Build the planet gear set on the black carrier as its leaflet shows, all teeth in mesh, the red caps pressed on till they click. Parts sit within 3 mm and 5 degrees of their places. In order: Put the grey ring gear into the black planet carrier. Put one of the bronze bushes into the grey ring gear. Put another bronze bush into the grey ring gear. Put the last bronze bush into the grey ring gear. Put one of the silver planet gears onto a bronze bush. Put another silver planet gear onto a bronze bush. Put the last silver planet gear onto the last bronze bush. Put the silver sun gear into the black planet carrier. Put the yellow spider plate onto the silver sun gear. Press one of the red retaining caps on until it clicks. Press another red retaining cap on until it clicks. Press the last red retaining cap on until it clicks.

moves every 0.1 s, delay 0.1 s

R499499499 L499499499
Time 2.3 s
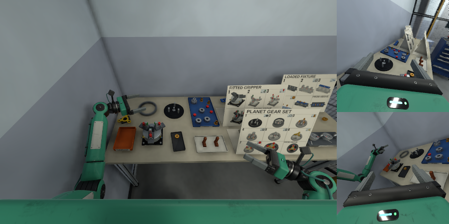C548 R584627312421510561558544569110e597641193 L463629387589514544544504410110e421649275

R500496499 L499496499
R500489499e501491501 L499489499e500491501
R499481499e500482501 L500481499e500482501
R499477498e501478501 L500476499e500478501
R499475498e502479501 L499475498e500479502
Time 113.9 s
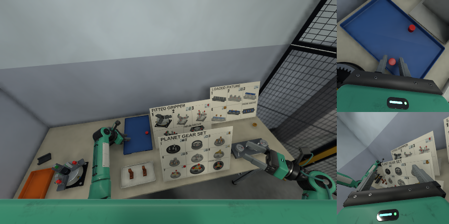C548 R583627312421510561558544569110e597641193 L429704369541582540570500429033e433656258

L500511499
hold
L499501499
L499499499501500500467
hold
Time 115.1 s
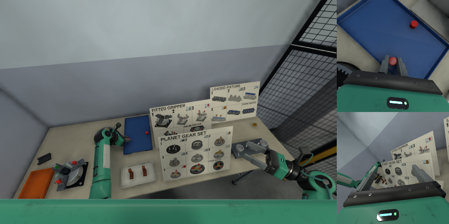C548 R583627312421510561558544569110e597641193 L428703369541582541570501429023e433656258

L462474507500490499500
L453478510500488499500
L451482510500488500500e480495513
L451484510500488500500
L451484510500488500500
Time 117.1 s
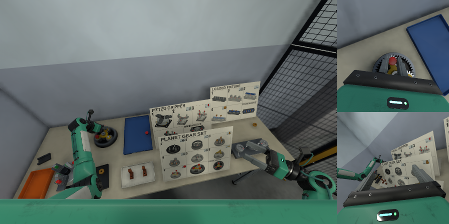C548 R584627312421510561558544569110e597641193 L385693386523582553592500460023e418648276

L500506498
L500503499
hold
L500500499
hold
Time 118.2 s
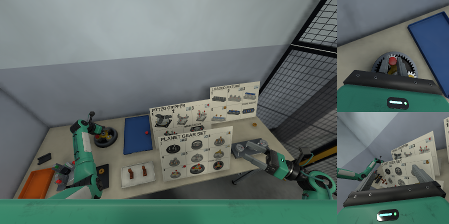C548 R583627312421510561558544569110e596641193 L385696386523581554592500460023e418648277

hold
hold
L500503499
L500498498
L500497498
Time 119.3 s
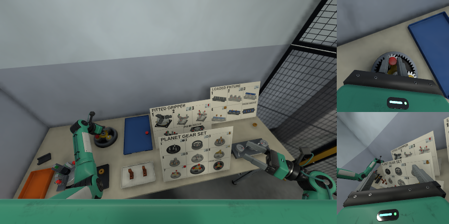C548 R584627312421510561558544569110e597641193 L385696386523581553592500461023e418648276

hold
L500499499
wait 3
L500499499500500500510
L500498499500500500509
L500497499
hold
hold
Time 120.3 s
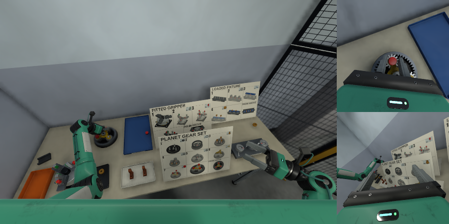C548 R584627312421510561558544569110e597641193 L385696386523582553592500461032e418648276

hold
hold
L504485498
L511473498500501500500
L529478498500505500500
L545492498500510500503
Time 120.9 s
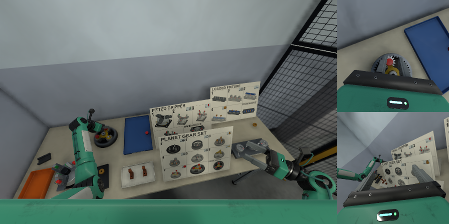C548 R584627312421510561558543569110e597641193 L395688385526582552590500456032e422649275

L553501498500512500500
L553506498500512500500
L553508497500512499500
L553508497500512499504e516503495
L553507497501511500500
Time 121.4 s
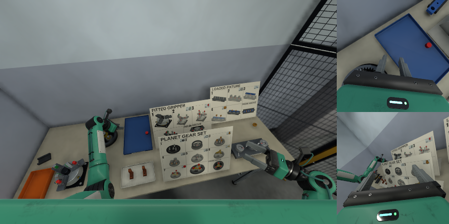C548 R583627312421510561558544569110e597641193 L421691384536582545579500438036e432652272

L553507497501512500500
L553507497500512499500
L552508497500511499500
L553508497500512500503
L550508496500511500500
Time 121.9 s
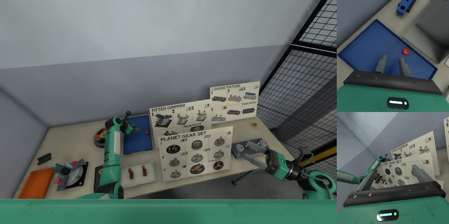C548 R583627312421510561558544569110e597641193 L450696383545581537563500422039e442652272

L537511497500508499500
L523514498500505499500
L510509499
L502503499500501500500
hold
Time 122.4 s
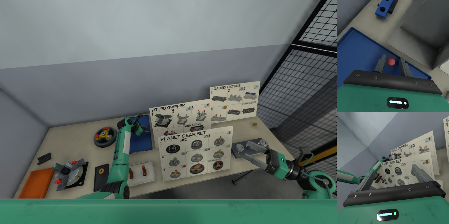C548 R583627312421510561558544569110e597641193 L462701382549581532556500417039e446651273

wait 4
L498499499
hold
hold
hold
L499506498500500500494
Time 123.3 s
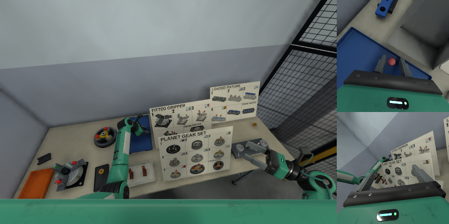C548 R583627312421510561558544569110e597641193 L462701382549581532556500417039e446651273

L499512498
L499513499
L499510499
L499505499
L499501499
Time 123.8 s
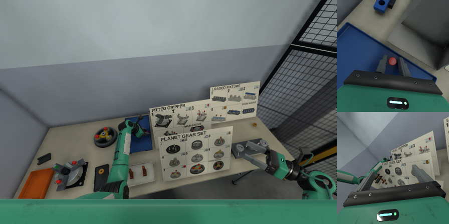C548 R583627312421510561558544569110e597641193 L462707382549581532556500417033e446651273

hold
L499499499501500500467
L499499499
hold
hold
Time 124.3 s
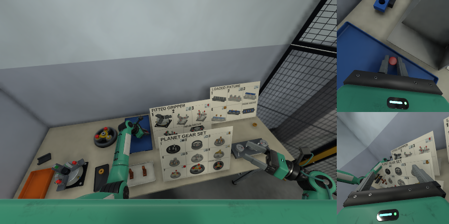C548 R583627312421510561558544569110e597641193 L462707382549581533556500417023e445651273

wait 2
L495487498500499500500e495501498
L487476496500498500500
L472477491500495500500
L458484487500492499500
L451488485500490499500
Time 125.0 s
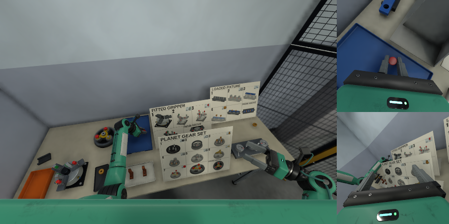C548 R583627312421510561558544569110e596641193 L451698379546581537562500421023e441653268

L451490485500490500500
L452490486500490500500
L452490486500490500500
L451490486500490500500
L451490485500490500500
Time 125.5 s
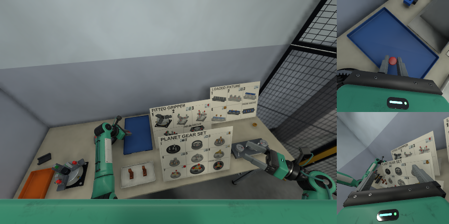C548 R583627312421510561558544569110e597641193 L424693371538581545576500435023e434655260

L451489485500491500500
L451489485500490500500e481500492
L452491486500490500500
L453492486500491500500
L464500489500493500500
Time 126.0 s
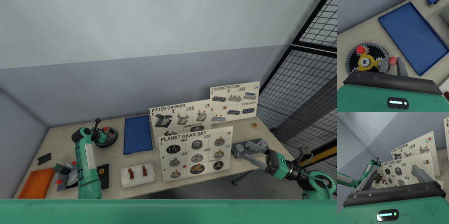C548 R584627312421510561558544569110e597641193 L400688365530581550586500448023e425655256

L479508493500496500500
L490507496
hold
hold
hold
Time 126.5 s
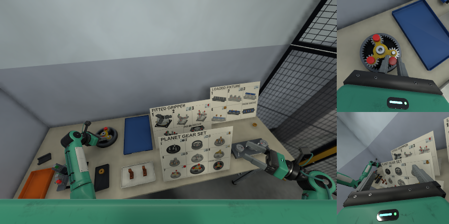C548 R584627312421510561558544569110e597641193 L391690362528581552588500453023e423655255

hold
hold
L501499499
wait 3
L504500506
L507502513
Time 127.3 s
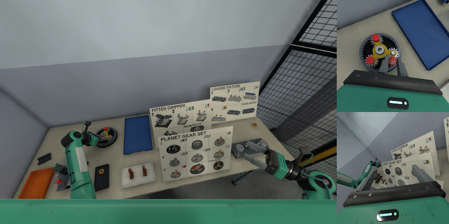C548 R584627312421510561558543569110e597641193 L392691364528581552588500453023e424655256

L508503515
L507503513
L504505507
L500506502
L499506499
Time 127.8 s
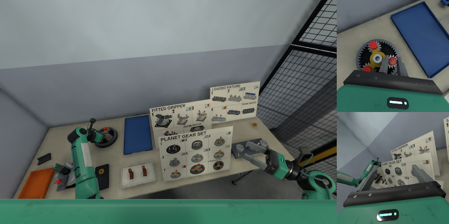C548 R584627312421510561558544569110e597641193 L395693369528581551588500453023e425655260

L499505499
L500504499
hold
hold
hold
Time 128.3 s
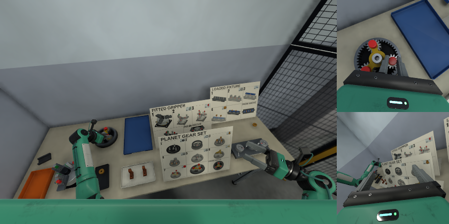C548 R584627312421510561558544569110e597641193 L395695369528581552588500453023e425655260

L500503499
L500506499
L500507499
L500509499
L500509499
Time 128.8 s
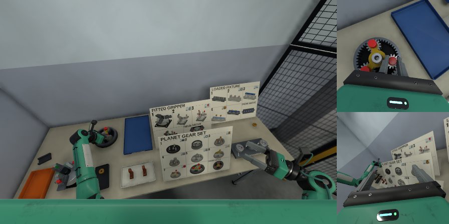C548 R583628312421510561558543569110e596641194 L395697370528580553588500453023e425655261

hold
hold
L500503499
L500498499
L500497499
hold
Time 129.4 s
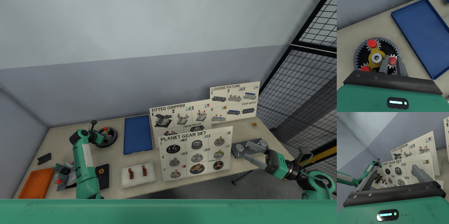C548 R584627312421510561558544568110e597641193 L395696369528581552588500453023e425655260

hold
hold
L500499499
hold
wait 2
L500499499500500500510
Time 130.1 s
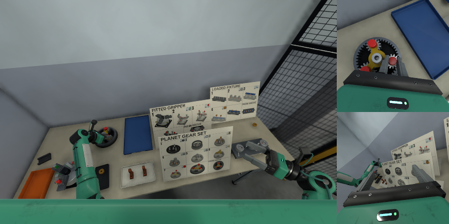C548 R584627312421510561558544569110e597641193 L395696369528581552588500453023e425655260

L500498499500500500509
L500497499
L500497499
hold
hold
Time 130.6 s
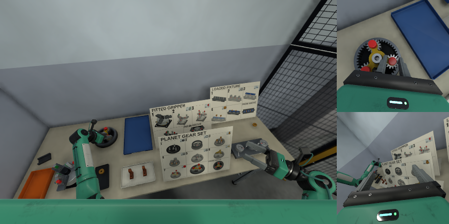C548 R584627312421510561558544569110e597641193 L395696369528581552588500453032e425655260

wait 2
L500485498
L499470497500499500503
L494460490500497500500
L489458481500494500509
L483462471500489500500
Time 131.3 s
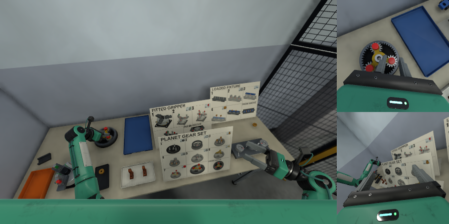C548 R584627312421510561558544569110e597641193 L393680365525581553590500457042e425655258

L479468463500485500508
L477473460500484500500
L476475460499484500507e504504480
L476475460499484500500e502503482
L477476462499485500503e503502485
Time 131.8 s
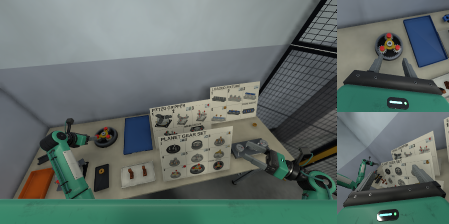C548 R584627312421510561558544569110e597641193 L381666347510582557599500483057e429657248

L483482470500488500500e503501490
L488488480500492500500e502500494
L493494489
hold
hold
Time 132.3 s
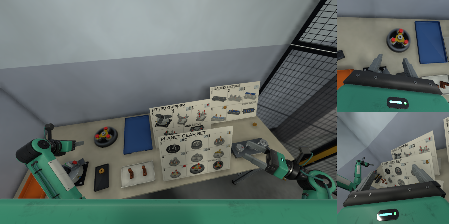C548 R584627312421510561558544569110e597641193 L374658335501582558600500499060e429657245

hold
L500499498500499500500
hold
hold
hold
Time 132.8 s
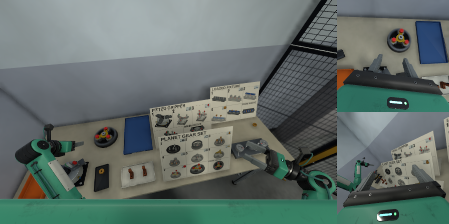C548 R584627312421510561558544569110e597641193 L374658335500582557600500499060e430657244

hold
hold
hold
hold
hold
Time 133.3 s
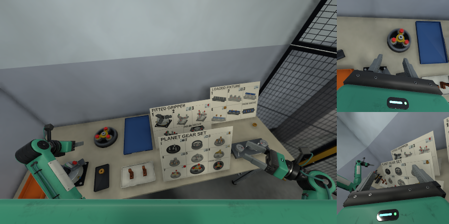C548 R584627312421510561558544569110e597641193 L374658335500582557600500499060e430657244

hold
hold
hold
hold
hold
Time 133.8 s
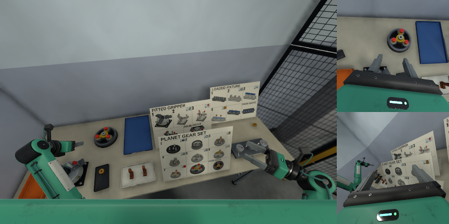C548 R584627312421510561558544569110e597641193 L374658335500582557600500499060e430657244

done
